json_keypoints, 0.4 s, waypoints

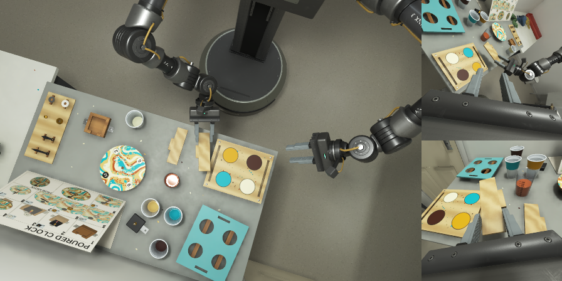R 600 -50 97, 85 26 -46, 33 -94 7, 43. L 585 240 308, 27 -78 -57, -65 -58 49, 36. Base. Camera 761 16 1344, -13 -3 -99, -32 95 1
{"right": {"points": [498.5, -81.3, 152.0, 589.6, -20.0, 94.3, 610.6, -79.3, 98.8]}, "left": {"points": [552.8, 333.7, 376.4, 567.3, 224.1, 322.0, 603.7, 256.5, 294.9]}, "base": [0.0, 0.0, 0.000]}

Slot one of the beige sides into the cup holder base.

{"right": {"points": [513.5, -88.2, 181.8, 588.5, -2.0, 136.4, 622.1, -41.2, 148.6]}, "left": {"points": [552.4, 333.1, 376.8, 566.9, 223.5, 322.3, 603.3, 256.0, 295.3]}}
